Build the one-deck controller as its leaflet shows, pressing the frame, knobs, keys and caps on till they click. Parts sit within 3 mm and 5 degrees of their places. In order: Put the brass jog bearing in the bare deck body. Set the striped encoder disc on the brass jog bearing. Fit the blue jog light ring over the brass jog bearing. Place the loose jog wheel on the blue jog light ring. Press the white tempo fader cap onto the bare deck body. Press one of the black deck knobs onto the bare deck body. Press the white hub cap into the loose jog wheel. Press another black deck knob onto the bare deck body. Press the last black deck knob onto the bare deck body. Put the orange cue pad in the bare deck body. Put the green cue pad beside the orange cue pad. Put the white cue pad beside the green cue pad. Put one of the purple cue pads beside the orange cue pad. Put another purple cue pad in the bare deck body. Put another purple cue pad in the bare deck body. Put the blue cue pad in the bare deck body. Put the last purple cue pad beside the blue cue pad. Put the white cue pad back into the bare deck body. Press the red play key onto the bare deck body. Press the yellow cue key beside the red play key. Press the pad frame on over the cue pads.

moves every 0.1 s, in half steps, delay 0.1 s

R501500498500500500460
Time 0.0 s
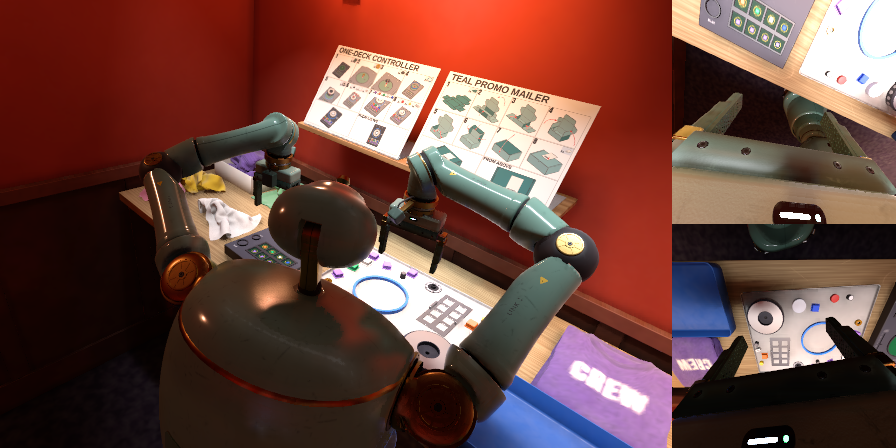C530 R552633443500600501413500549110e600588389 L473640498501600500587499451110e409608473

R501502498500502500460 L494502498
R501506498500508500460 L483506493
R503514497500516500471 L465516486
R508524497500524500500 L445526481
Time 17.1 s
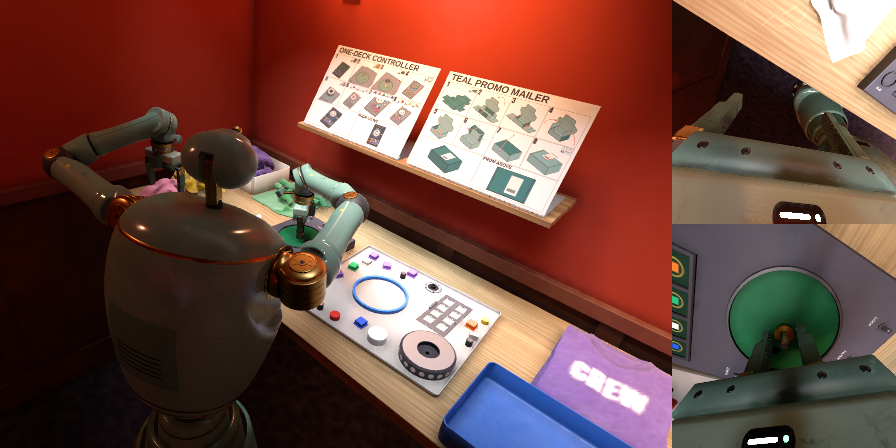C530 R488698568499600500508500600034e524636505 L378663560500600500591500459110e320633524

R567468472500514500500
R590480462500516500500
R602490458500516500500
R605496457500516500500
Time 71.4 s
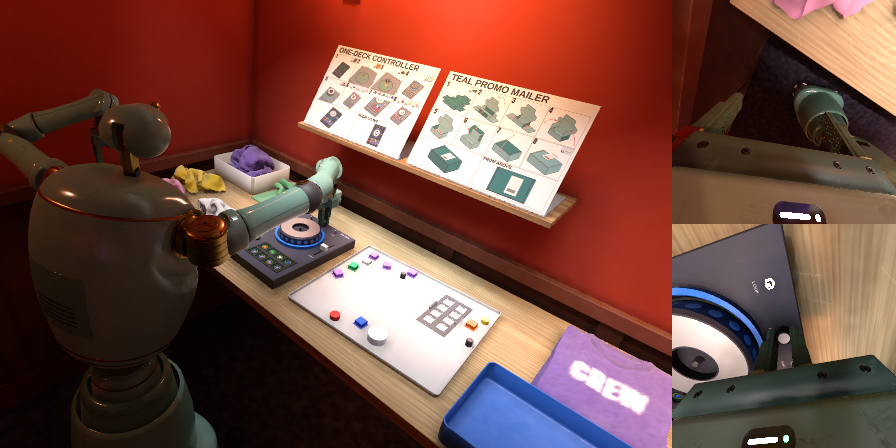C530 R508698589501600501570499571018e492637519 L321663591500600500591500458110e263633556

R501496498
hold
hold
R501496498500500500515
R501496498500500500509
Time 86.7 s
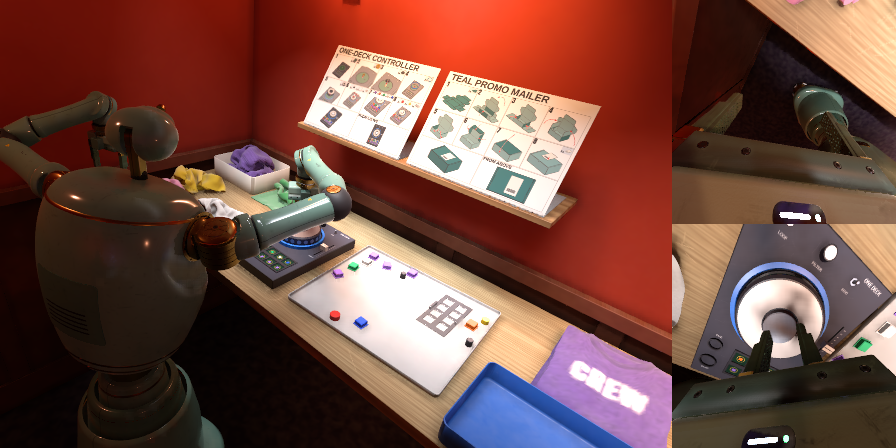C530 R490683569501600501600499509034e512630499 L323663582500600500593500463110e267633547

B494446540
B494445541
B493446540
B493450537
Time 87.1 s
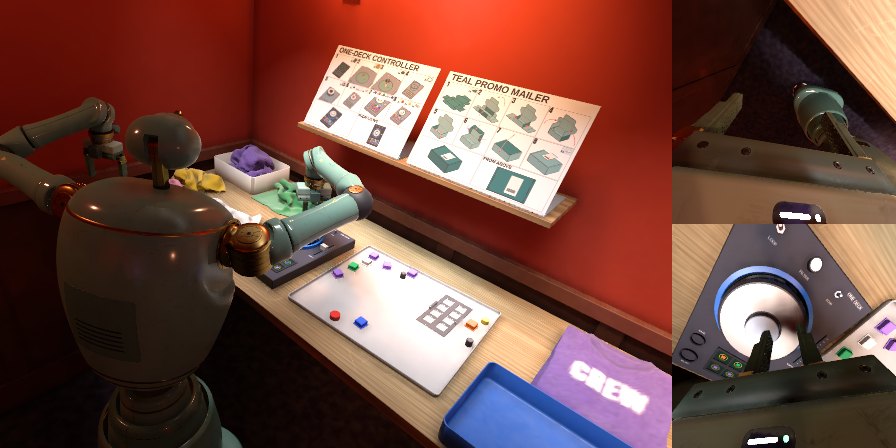C530 R497683570501600501598499521034e526630503 L330663564500600500597500474110e277633523

B494456532
B496465526
B497477518
B498489508
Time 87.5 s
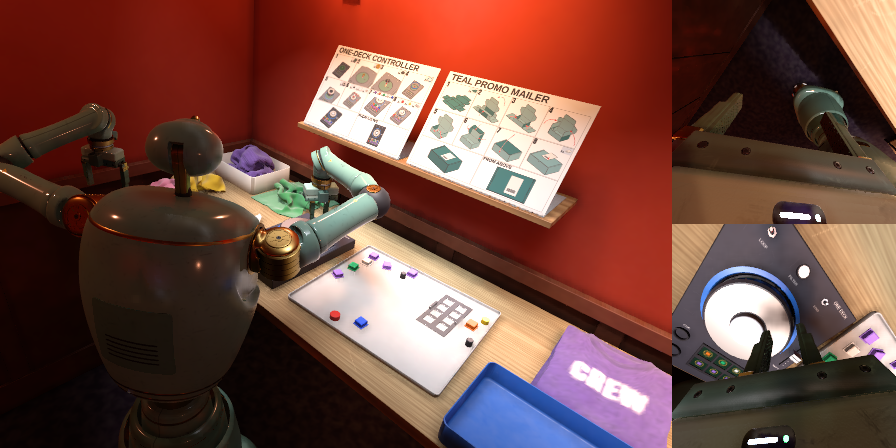C530 R502683572500600501596499529034e538631508 L336663551500600500599500483110e288633503

hold
hold
hold
hold
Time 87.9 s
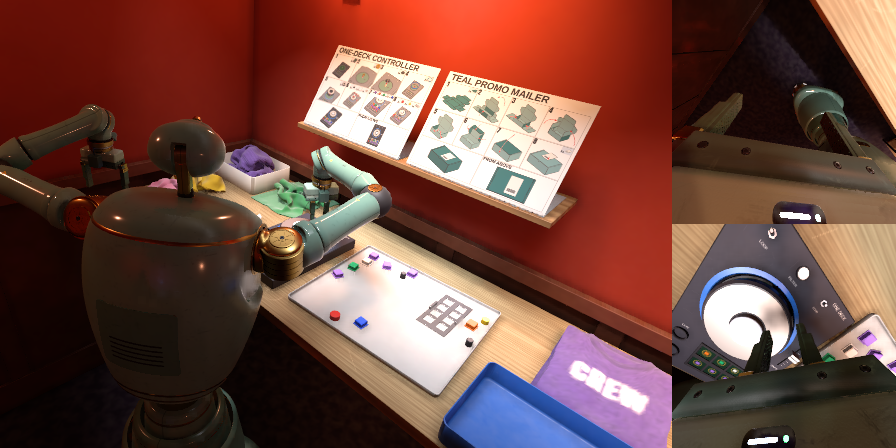C530 R502683572501600501595499530034e539631509 L336663550500600500599500484110e290633500

hold
hold
R509500495500504500500
R520502488500510500500
R538504479500520500500
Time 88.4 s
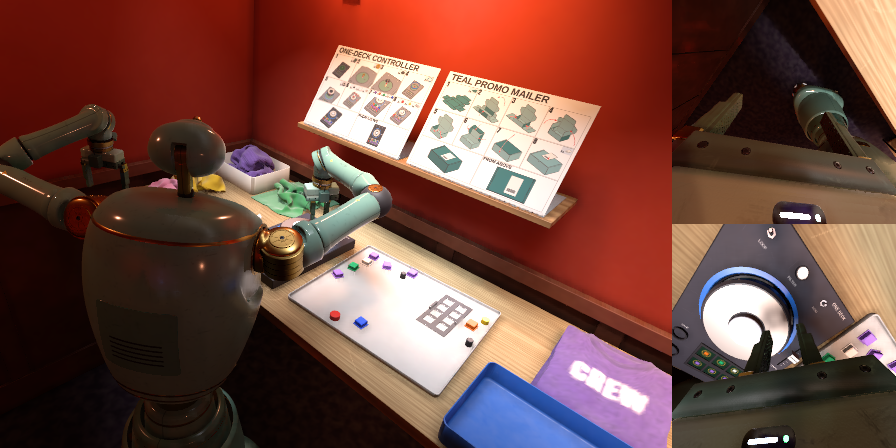C530 R503683571501600501596499529034e540631508 L336663550500600500599500483110e290633501

R555506470500528500500
R568508464500532500500
R575510461500536500500
R579510458500538500500
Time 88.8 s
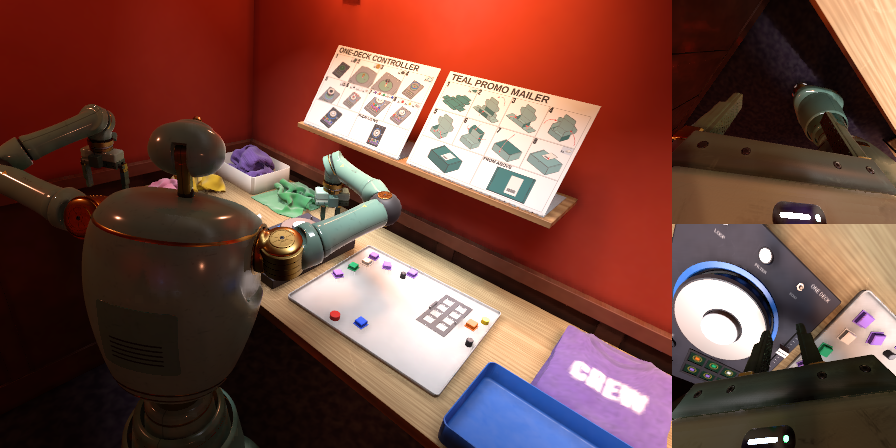C530 R514685566501600501599499511034e546632500 L336663550500600500599500483110e290633501

R580512456500538500500
R581510457498536499500
R584510456498536499500
R587512454500538500500
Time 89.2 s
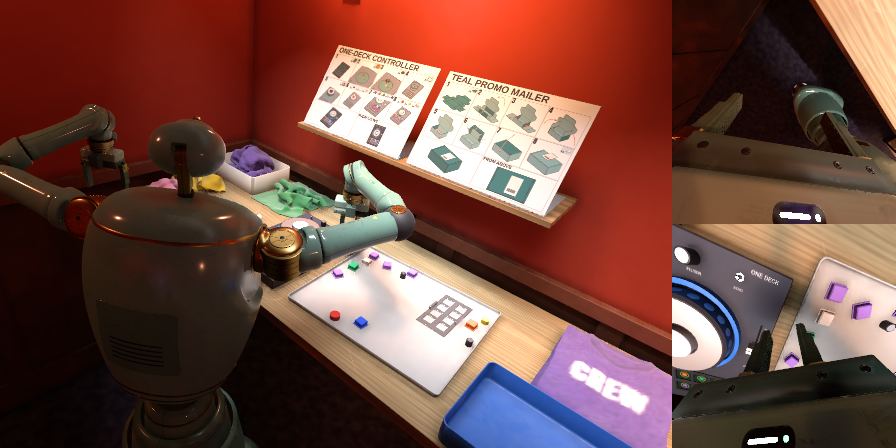C530 R531687557501600501599500484034e554635488 L336663550500600500599500483110e290633501

R590512451500538500500
R594512451500536500500
R597512450498536499500
R597514450498534499500
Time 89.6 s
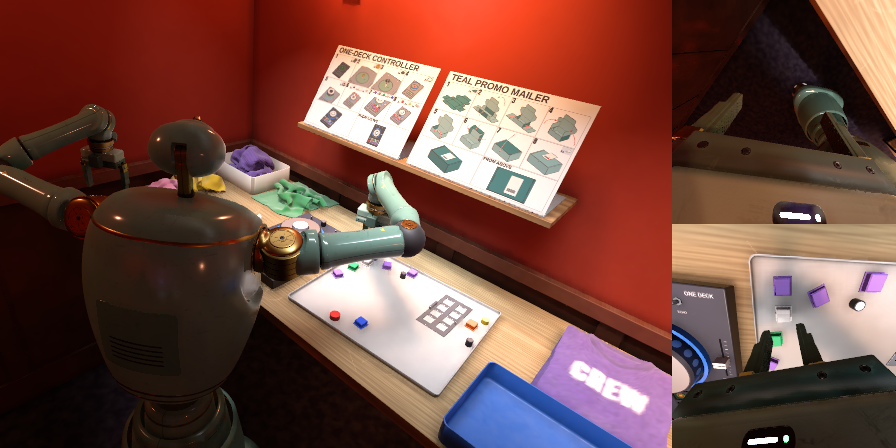C530 R550690547500600501590500457034e559639474 L336663550500600500599500483110e290633501

R594514451500532500500
R587514454501526498500
R573512462501520498500
R546516475498514499500
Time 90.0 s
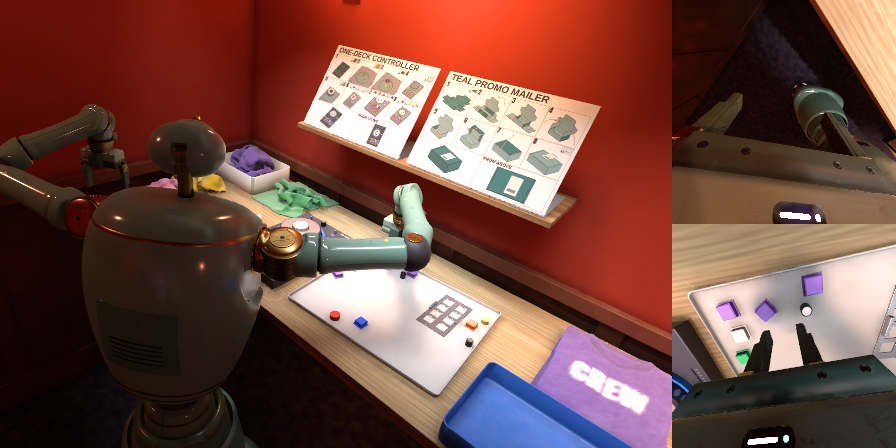C530 R570693537500600501578500438034e560642464 L336663550500600500599500483110e290633501

R525522486498508499500
R509522495
R503516499
R500508500
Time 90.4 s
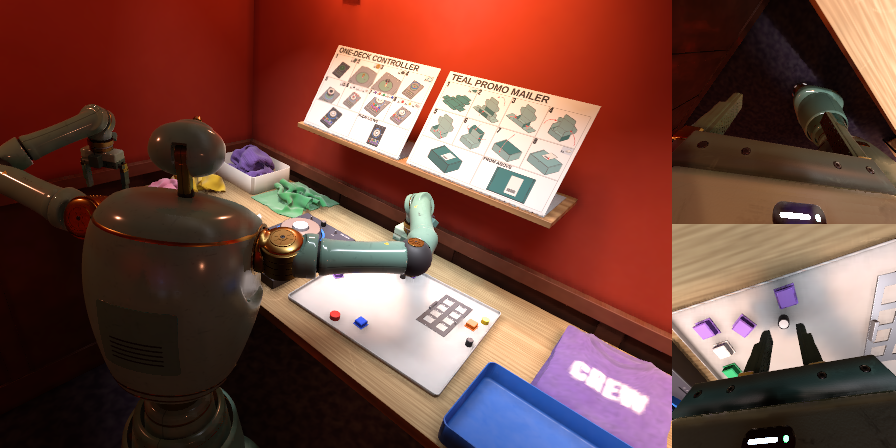C530 R577697533500600500574500432034e561643462 L336663550500600500599500483110e290633501

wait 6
R501498498
hold
hold
hold
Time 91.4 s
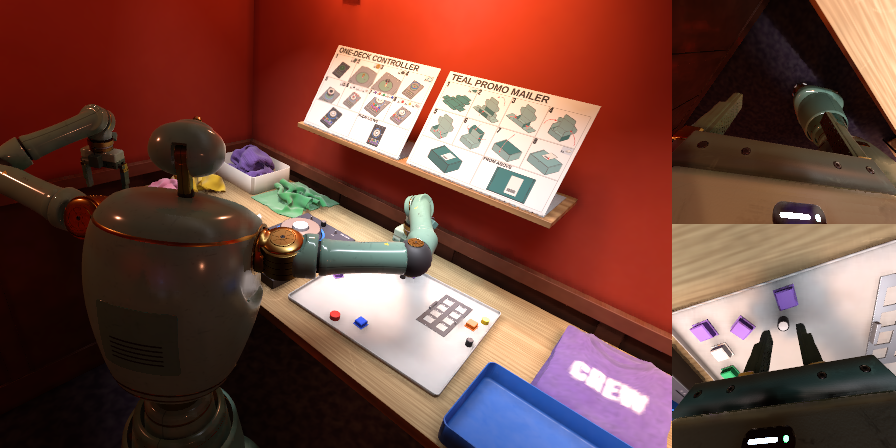C530 R577698533501600500574499433034e561643462 L336663550500600500599500483110e290633501

R500508500
R498516499502500501500
R498526499
R500532500
R500530500
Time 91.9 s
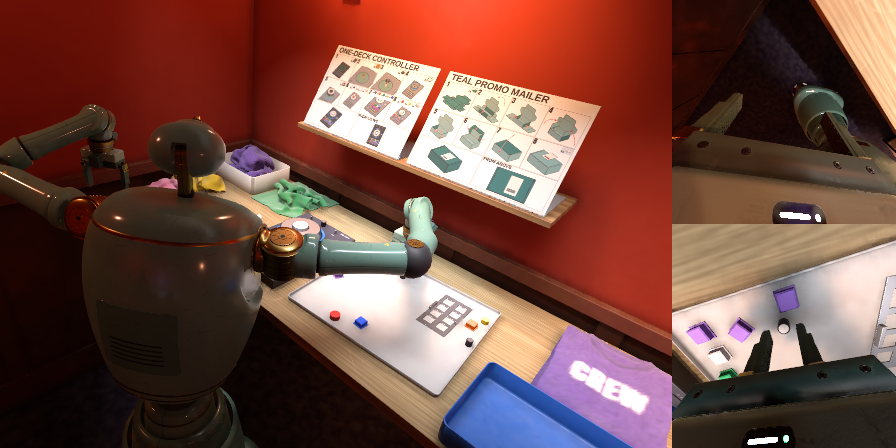C530 R577702533500600501574500433034e561644462 L336663550500600500599500483110e290633501

R500522500
R499514497
R501510498
hold
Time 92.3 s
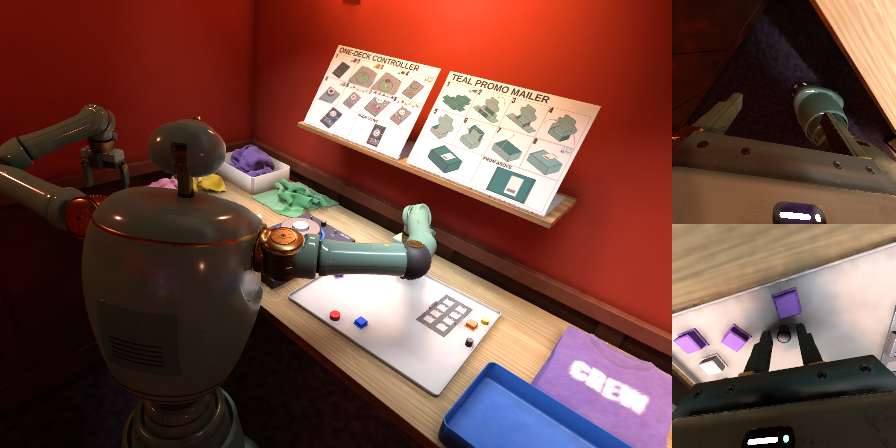C530 R577707533500600500574500433034e561645462 L336663550500600500599500483110e290633501

hold
hold
R498498499500500500466
hold
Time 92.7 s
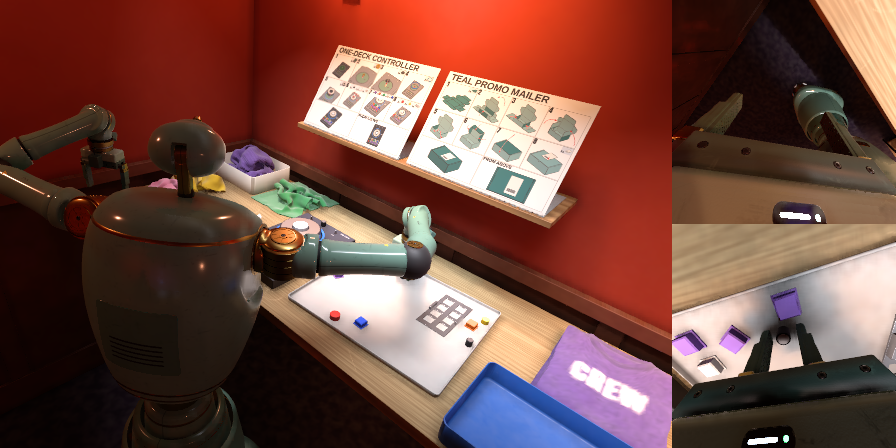C530 R577708533500600501574500433034e561645462 L336663550500600500599500483110e290633501

hold
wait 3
R501494498
R497486501
R487472510
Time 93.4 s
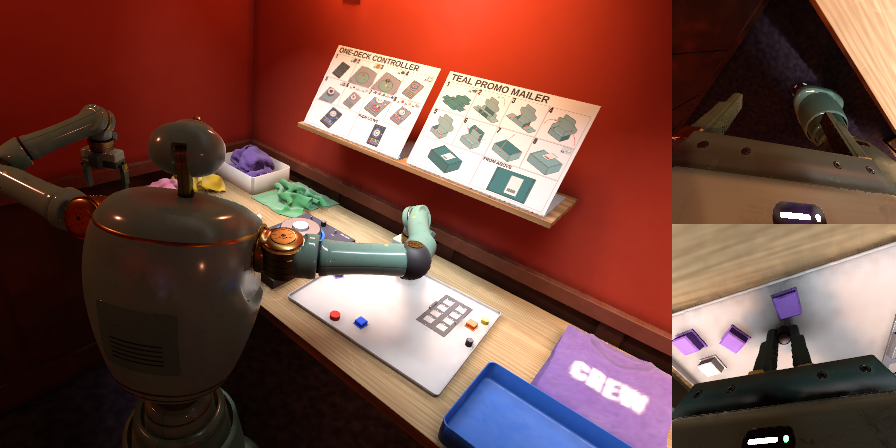C530 R577707533500600500574500433018e561645462 L336663550500600500599500483110e290633501

R472462521
R450462540
R431472557e494482549
R418478567
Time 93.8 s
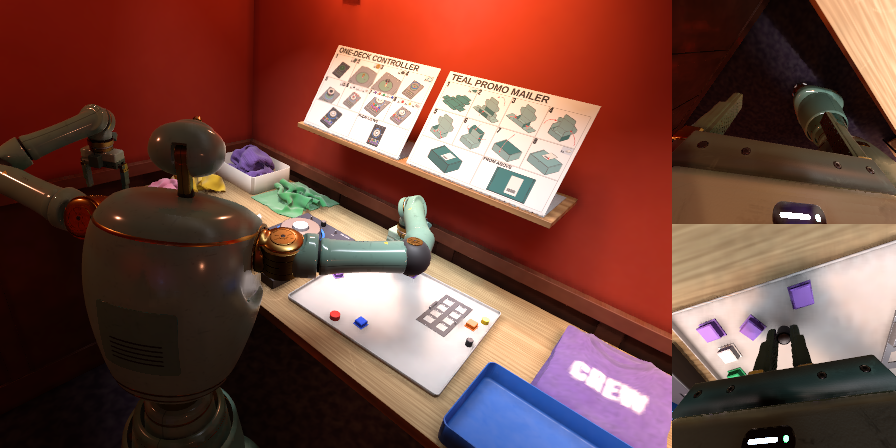C530 R571701538500600501574500433018e560644465 L336663550500600500599500483110e290633501

R417480569
R418482567
R418482567
R418482567
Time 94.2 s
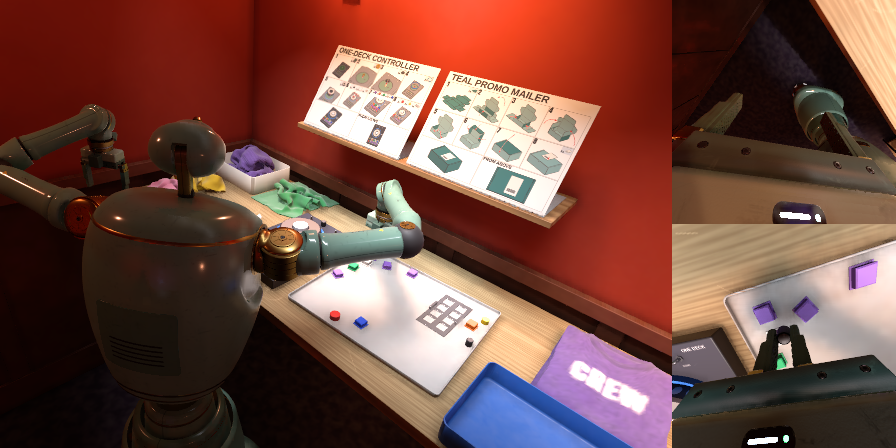C530 R554697552500600500574500433018e557640479 L336663550500600500599500483110e290634501

R418482567
R418482567
R418482567
R418482567
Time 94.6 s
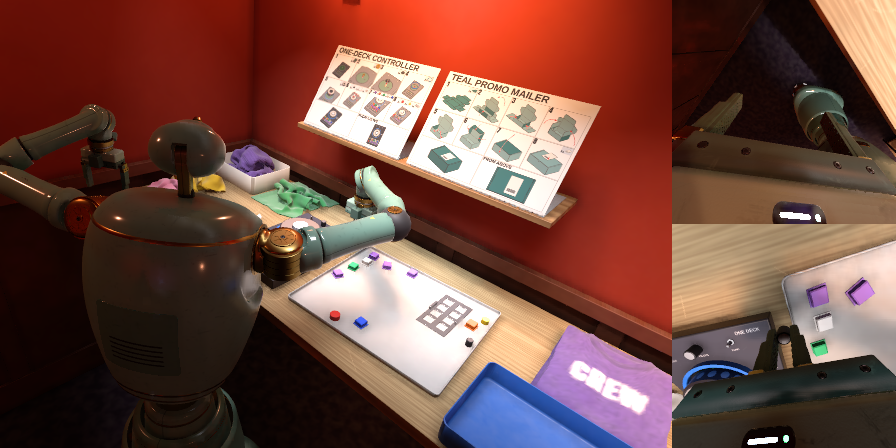C530 R536693567500600500574500433018e550638495 L336663550500600500599500483110e290634501

R417482569
R417484569
R417488569
R418490567
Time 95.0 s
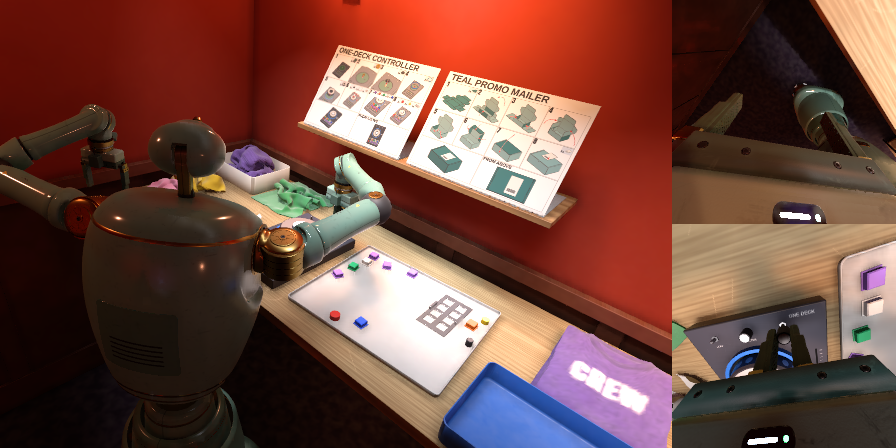C530 R519690581500600500574500433018e538636511 L336663550500600500599500483110e290633501

R420494567
R427498560
R439502551
R461510534
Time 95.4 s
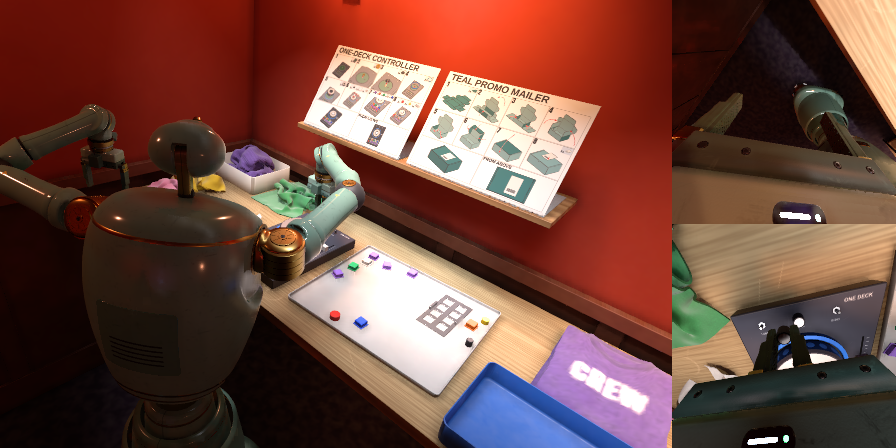C530 R502688595500600500574500433018e520636525 L336663550500600500599500483110e290633501

R480518518
R495518507
R499514502
hold
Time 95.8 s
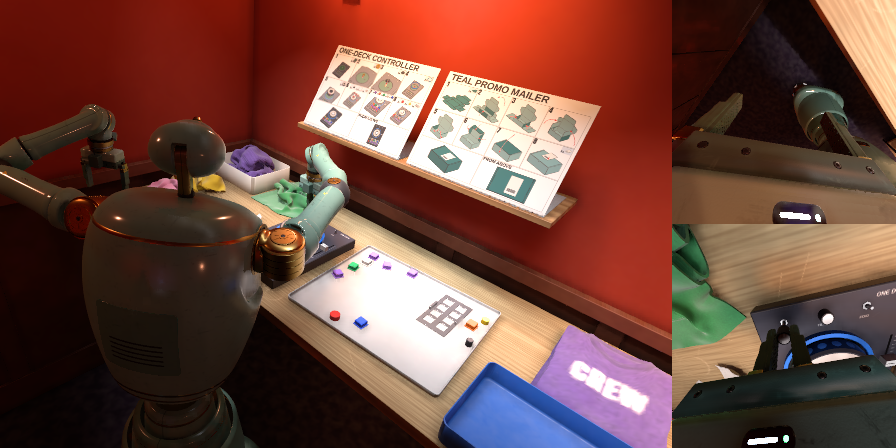C530 R496692600500600500574500433018e512638529 L336663550500600500599500483110e290634501

R501504498
hold
hold
hold
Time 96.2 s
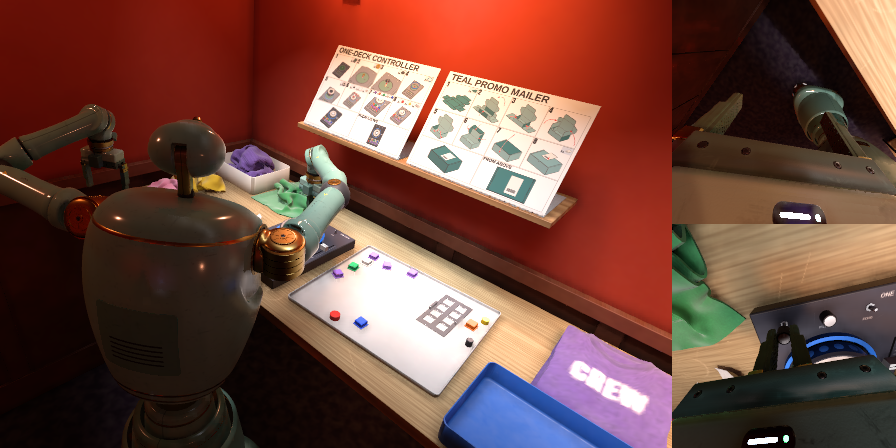C530 R496693600500600501574501433018e512639529 L336663550500600500599500483110e290634501

R503506499
R503514499
R503518499
R501518498
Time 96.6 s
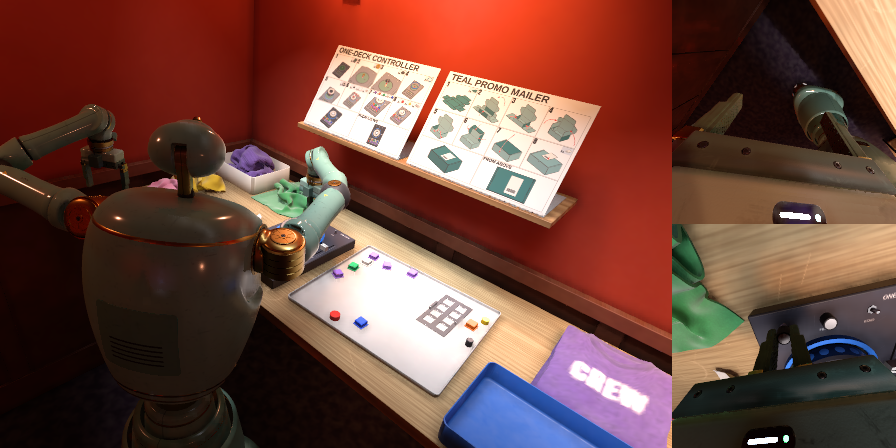C530 R496695600500600501574501433018e512639529 L336663550500600500599500483110e290634501

R499512497
R501514498
R500510500
R501508498
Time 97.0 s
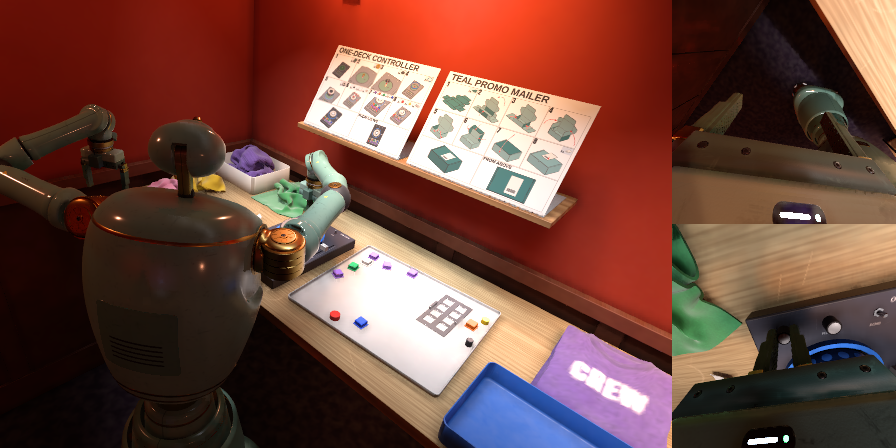C530 R496698600500600501574501433018e513641529 L336663550500600500599500483110e290634501

R501508498
R501510498
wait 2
R501502498
R501496498
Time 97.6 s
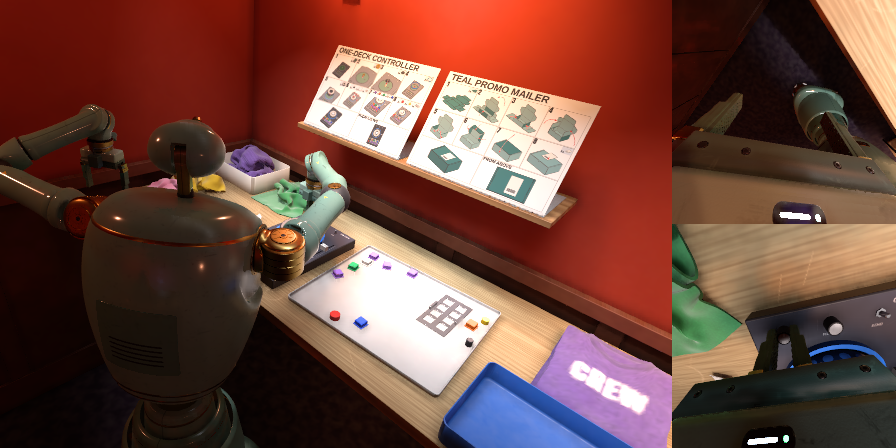C530 R496698600500600501574501433018e513642529 L336663550500600500599500483110e290634501

hold
hold
hold
hold
R501496498500498500514
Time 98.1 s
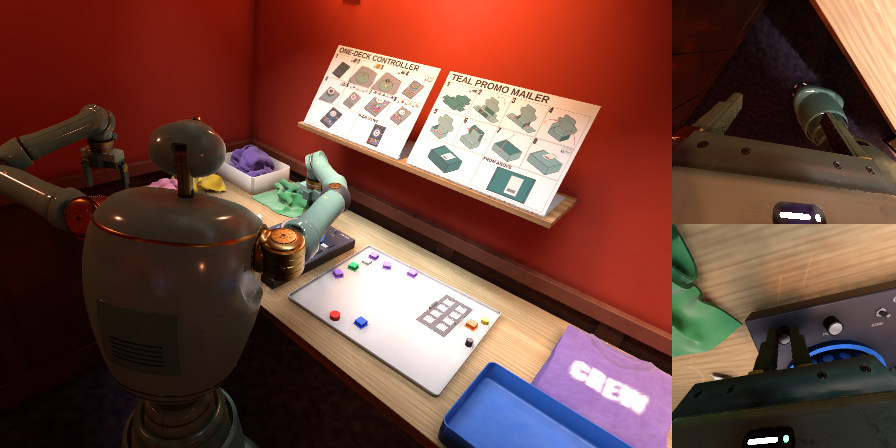C530 R496698600500600501574501432018e513642529 L336663550500600500599500483110e290634501

R501496498500498500509
hold
hold
hold
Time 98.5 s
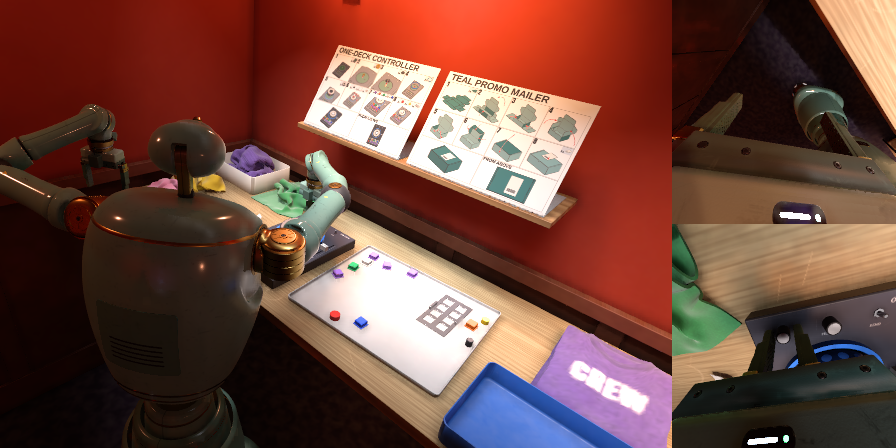C530 R496698600500600501574501433027e513641529 L336663550500600500599500483110e290634501

hold
R504488495501504498507
R511476487501510498500
R528466468500518500500
R543464446499526502500
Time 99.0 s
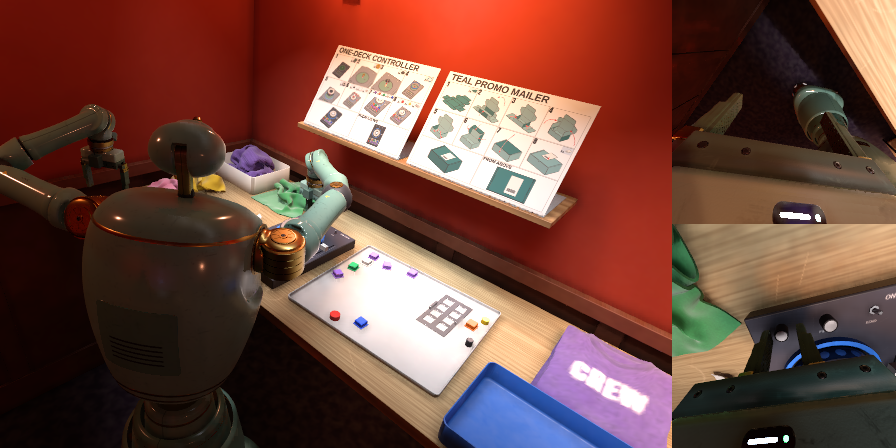C530 R497696599501600501572500430034e515640528 L336663550500600500599500483110e290634501

R560474429499530502500
R568484419498532499500
R570496414498534499500
R570500414497534501500
